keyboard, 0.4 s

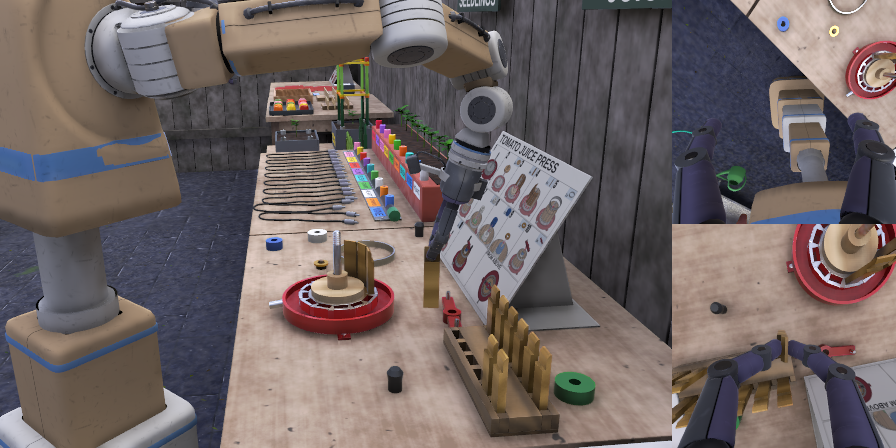R 146 361 959, -30 95 6, 15 -1 99, 0, tips 0 -9 145, 0 8 146. L -264 113 1336, 0 100 0, 76 0 -65, 126, tips 0 75 146, 0 -74 147. Base. Camera 533, -1 31 95, 100 2 0

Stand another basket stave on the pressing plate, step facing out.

R> a38 r1 w50 q30 x1
